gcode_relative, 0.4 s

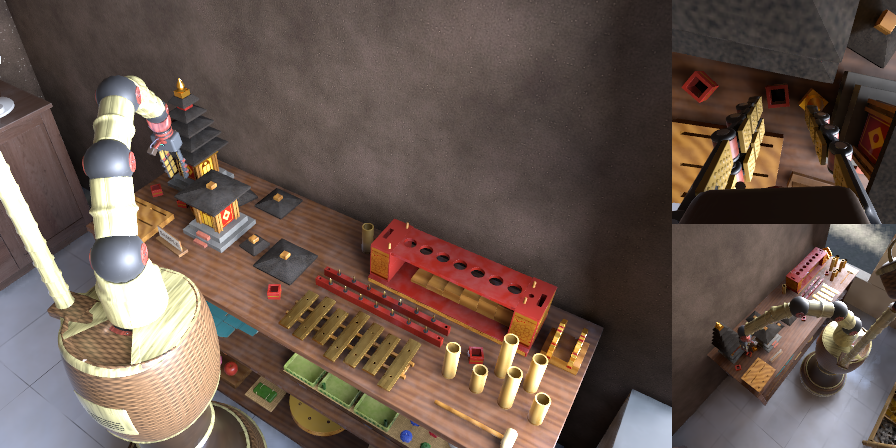R 688 337 166, 13 -1 -99, 2 -100 1, 47. Base. Camera -657 -854 1422, 68 29 -67, 37 -93 -2

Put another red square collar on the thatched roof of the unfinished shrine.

G91 G1 X2.7 Y8.0 Z-66.8 A0.2 B-1.7 C3.6 S46.5
